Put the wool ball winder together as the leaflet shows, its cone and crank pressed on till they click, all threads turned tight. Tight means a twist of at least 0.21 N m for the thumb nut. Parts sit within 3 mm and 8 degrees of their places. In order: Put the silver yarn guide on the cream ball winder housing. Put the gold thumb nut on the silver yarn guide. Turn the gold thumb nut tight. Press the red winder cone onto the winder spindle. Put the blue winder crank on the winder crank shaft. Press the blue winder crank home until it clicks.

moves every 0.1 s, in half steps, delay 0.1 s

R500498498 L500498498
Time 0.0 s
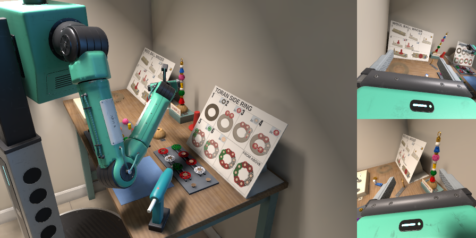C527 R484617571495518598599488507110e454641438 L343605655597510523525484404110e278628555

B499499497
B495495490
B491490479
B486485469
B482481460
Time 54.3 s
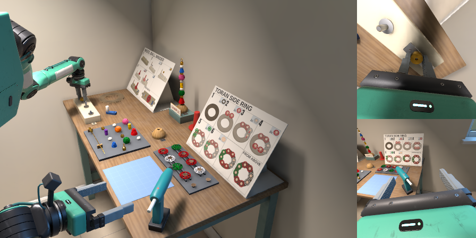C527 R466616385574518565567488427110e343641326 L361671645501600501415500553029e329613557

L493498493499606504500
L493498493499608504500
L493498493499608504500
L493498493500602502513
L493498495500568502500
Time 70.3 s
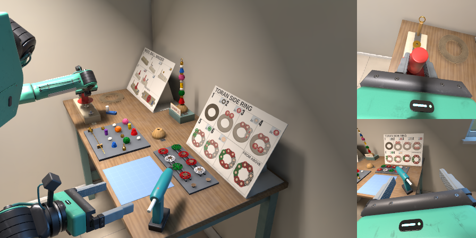C527 R466616385574518565567488427110e343641326 L370655629461563567586500550034e316620539

L498504498
L498508498
L498510498
L498512498
L498512500
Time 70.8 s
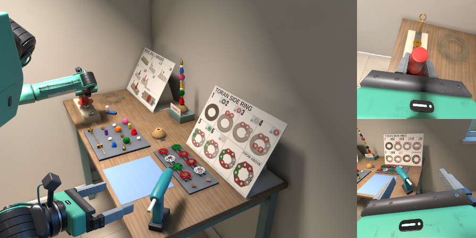C527 R466616385574518565567488427110e343641326 L370657629461564567586499550034e316621538

L498510500
L498508500
L498508498
L498510498
L498510500
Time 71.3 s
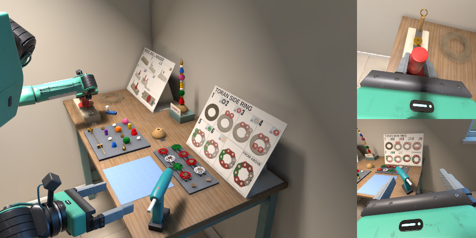C527 R466616385574518565567488427110e343641326 L370661629461563567586500550034e317622537

L498510500
L498510500
L498510500
L498512500
L498514500
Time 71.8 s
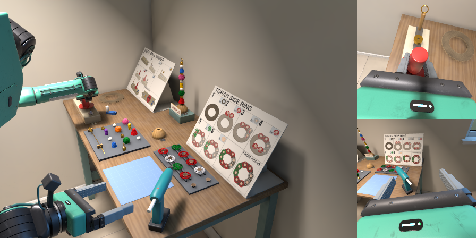C527 R466616384574518565567488427110e343641326 L370662629461563567586500550034e317622537

L496518499
L496520499
L496522499
hold
hold
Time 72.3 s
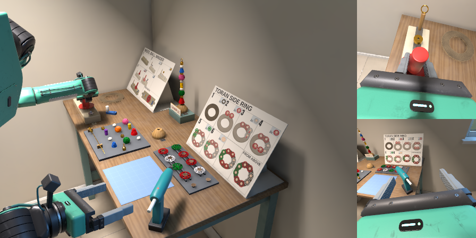C527 R466617384574518565567488427110e343641326 L370663629461562568586499550034e317622537

L498506502498500500500
L498510500496500499540
L496510499496500499540
L496508499498500500540
hold
hold
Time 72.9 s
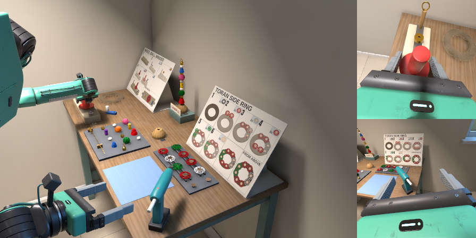C527 R466616385574518565567488427110e343641326 L370664629461563567586500550077e317623537

hold
L500496498
L508484485
L519468466498502500495
L533460454496510497500
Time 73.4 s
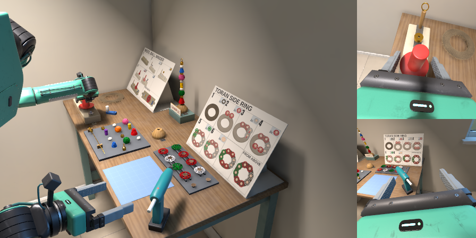C527 R466616385574518565567488427110e343641326 L372661625462564567587500550076e317622536

L544460450496520497485
L552480461490536497500
L558506478486550496489
L560524491484556496500
L561532497484556498500e479468519
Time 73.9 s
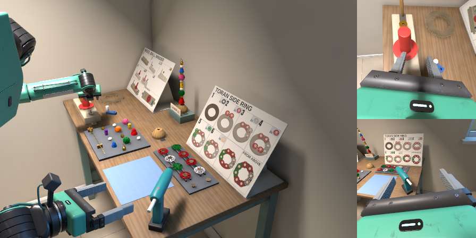C527 R466616385574518565567488427110e343641326 L387658617489571569599501515050e310616538

L556536502484554498500
L550538505486552500500
L535532507490540500500
L523524508492528501500
L512512504496516499500
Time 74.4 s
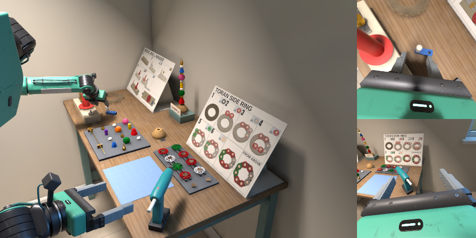C527 R466616385574518565567488427110e343641326 L398667618514578560597501477050e308609545

hold
hold
hold
L502506510
L504516525
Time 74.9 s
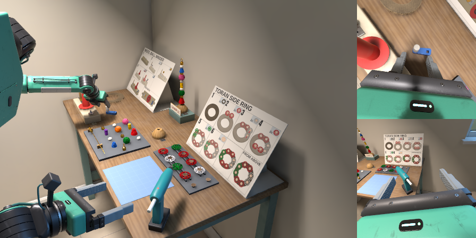C527 R466616385574518565567488427110e343641326 L399669620517579559596500473050e309607547

L505528531498500500500e523510511
L505534531
L506528525
L506522517
L501510508
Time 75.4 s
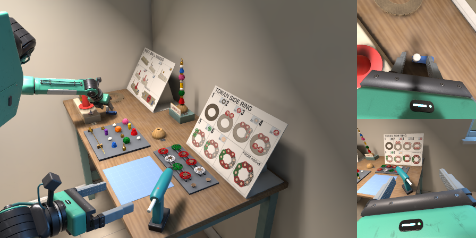C527 R466616385574518565567488427110e343641326 L401677627517580558596500473050e314609550

hold
L498498498
L498498498502500500460
L498498498500500500460
L500498498500500500460
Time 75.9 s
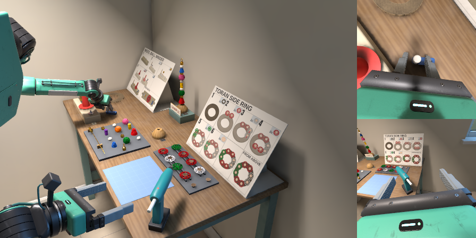C527 R466616385574518565567488427110e343641326 L401677627517579558596500473020e315610550

L500498500500500500480
L498494498
L498476498
L498458498
L498452500e489484506
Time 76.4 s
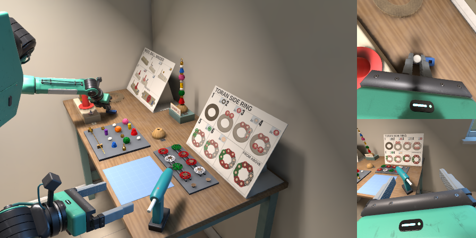C527 R466616385574518565567488427110e343641326 L401673628517579558596500472016e313607551

L498458498e491490503
L500474498e495492503
L498490500
hold
hold
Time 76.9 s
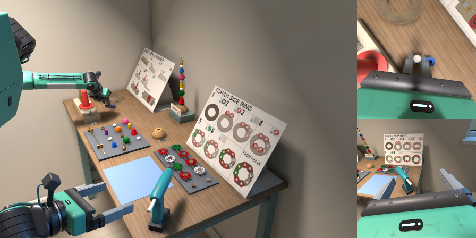C527 R466616385574518565567488427110e343641326 L401667628517580558596500472016e312605552

L490480484500490500500
L481460465500478500500
L471450439502466500500
L462448417502458500500e487532454
L454454404500454500500e488538446
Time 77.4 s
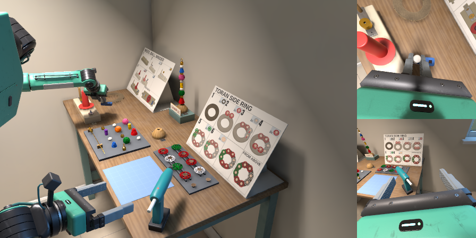C527 R466616385574518565567488427110e343641326 L395658615503579561600500496016e309609545

L449466397500452500500e490538444
L444484403500450500500e497540441
L442498414500450502500e503540442
L452508442498458502500
L466512469498470502500
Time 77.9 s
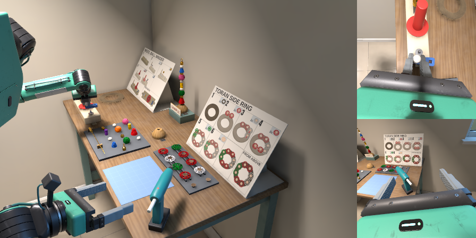C527 R466616385574518565567488427110e343641326 L381654592477579557592500538016e307619529

L483508489500484500500
L494502497
hold
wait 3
L500500502
hold
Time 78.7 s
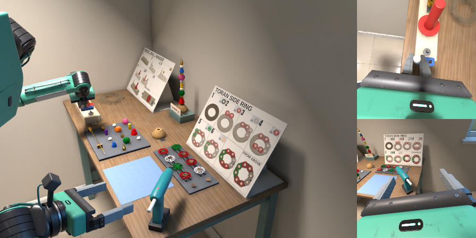C527 R466616385574518565567488427110e343641326 L379655591473579555590500544016e308621528

hold
hold
L490504511
L480510525
L475516533
L477518533500500502500
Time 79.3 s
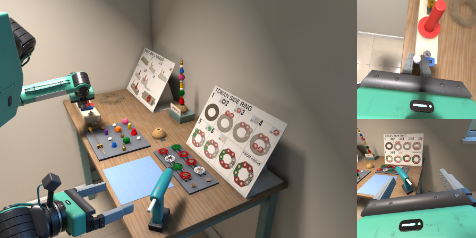C527 R466616385574518565567488427110e343641326 L376657595473579555590500545016e307619528

L487518522
L498518512
L501510504
hold
hold
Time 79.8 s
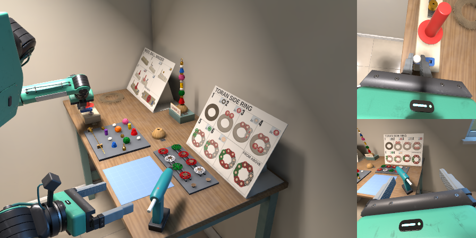C527 R466616385574518565567488427110e343641326 L374661600472579555590501545016e307619529

hold
L500502500
hold
hold
L500500500
L500502500
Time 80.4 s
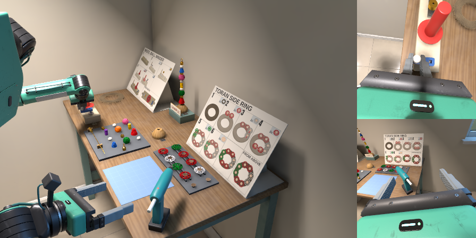C527 R466616385574518565567488427110e343641326 L375662600472579555590501545016e307619529

hold
hold
L500502500
hold
hold
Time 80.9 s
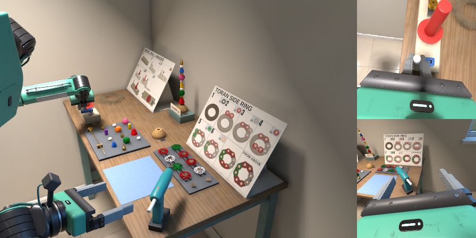C527 R466616385574518565567488427110e343641326 L375663600472579555590501545016e307619529

L498498498
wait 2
L498500500
L500502500
L500504500
hold
L498500498
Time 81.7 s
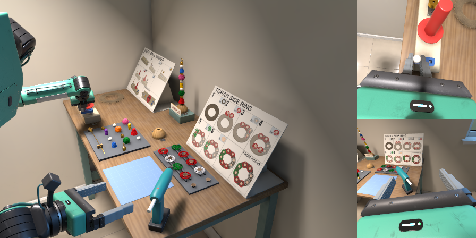C527 R466616385574518565567488427110e343641326 L375664600472579555589501545016e307620529

L498502498
hold
L498502500
L498504500
L498504498
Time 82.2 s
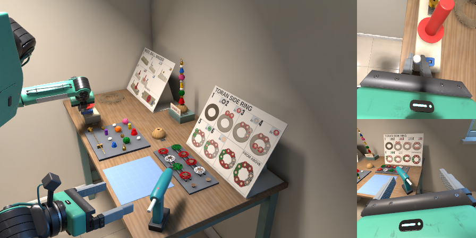C527 R466616385574518565567488427110e343641326 L375665600472579555590501545016e307620528

L500502498
L500502500
hold
hold
L498498500500500500522
hold
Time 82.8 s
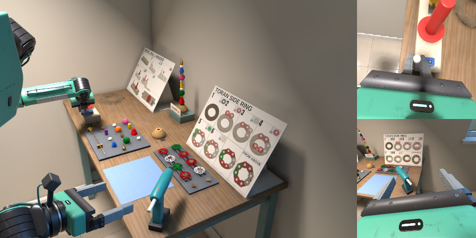C527 R466616385574518565567488427110e343641326 L375665600472579555589501545016e307620528

hold
hold
L500496498
L500482498
L498466500
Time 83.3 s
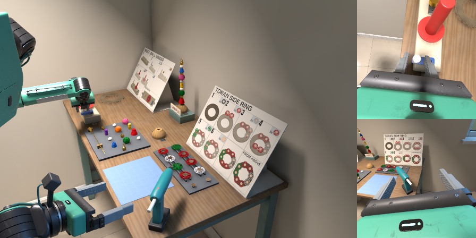C527 R466616385574518565567488427110e343641326 L375664600472579555589501545038e307620529

L498456500498500498500
L504456503496500497500
L517468511489500494500
L528488518481500491484
L533504523477500489500
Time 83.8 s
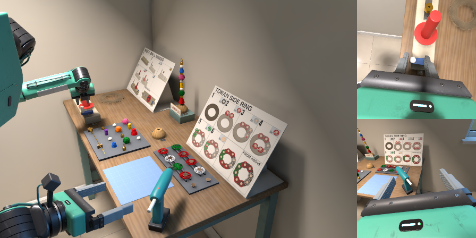C527 R466616385574518565567488427110e343641326 L378655602476584548590500544032e310618534

L531516523478500487481
L520528513487500492500
L508534503494500497500
L502534500e508514489
L498532500
